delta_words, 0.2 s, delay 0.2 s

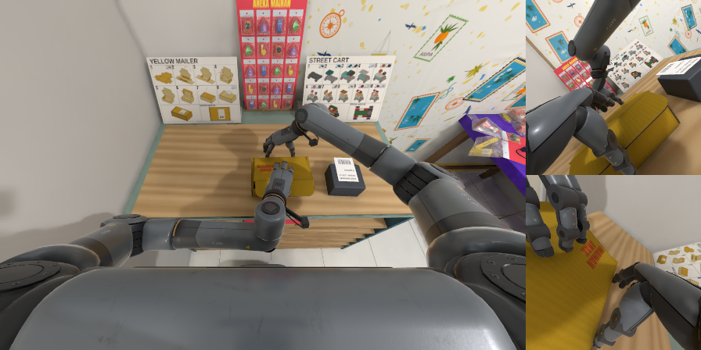R 72 582 468, 1 100 -1, -100 1 7, 94, tips 16 -8 123, 29 102 125, 6 102 125, -18 102 121. L 76 540 301, 12 90 41, -20 43 -88, 96, tips 18 16 121, 29 -106 124, 6 -107 125, -18 -107 121. Base. Head 0 58. Camera 665, 0 85 53, 100 0 0

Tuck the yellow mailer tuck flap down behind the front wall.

R down 1 tipaway 0 open 1t500500500i500501499m500500501r500500500 L left 2 down 5 away 29 tipnear 3 close 3t498495502i500500500m500499500r500501500 B500500500
